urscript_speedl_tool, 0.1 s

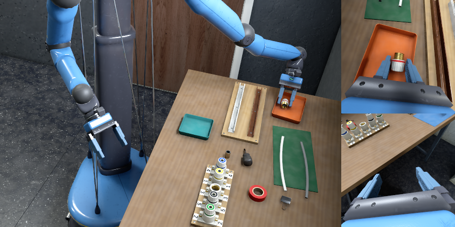R -126 1080 1111, 53 65 -55, -71 -3 -71, 94. L 601 1137 1527, -20 77 -61, -95 0 32, 41. Base. Camera 1959, 5 63 78, 100 -8 0

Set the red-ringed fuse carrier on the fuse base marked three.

speedl(in_tool([0.000, 0.000, 0.000, 0.00, 0.00, 0.00]), a=5) # right
rq_move(0) # right
speedl(in_tool([0.000, 0.000, 0.000, 0.00, 0.00, 0.00]), a=5) # left
rq_move(253) # left
set_base([0.000, 0.000, 0.00])
